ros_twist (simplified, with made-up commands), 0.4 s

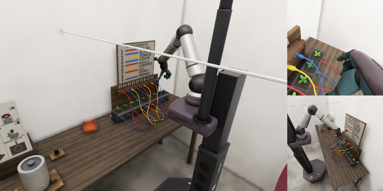R 578 -319 298, 27 5 -96, -7 -100 -7, 71, tips 15 -12 123, 15 106 124, 7 43 74, -10 41 65, -22 39 59. Base. Camera -361 864 834, 64 -64 -43, -70 -72 3

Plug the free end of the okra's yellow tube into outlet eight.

twist: {linear: {x: -0.076, y: -0.001, z: 0.043}, angular: {x: 0.00, y: 0.00, z: 0.00}}
gripper: {position: 0.071}
thumb: {thumb_x: 0.000, thumb_y: 0.000, thumb_z: 0.000}
index: {index_x: 0.000, index_y: 0.000, index_z: 0.000}
middle: {middle_x: 0.000, middle_y: 0.000, middle_z: 0.000}
ring: {ring_x: 0.000, ring_y: 0.000, ring_z: 0.000}
little: {little_x: 0.000, little_y: 0.000, little_z: 0.000}
cmd_vel: {linear: {x: 0.000, y: 0.000}, angular: {z: 0.000}}
